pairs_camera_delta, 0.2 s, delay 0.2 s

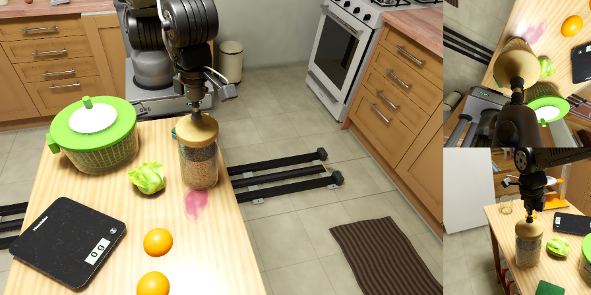R -53 -64 599, -2 70 71, -54 59 -60, 0. Camera 587, 1 -70 -71

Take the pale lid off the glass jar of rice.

position x=+0 y=+12 z=+12
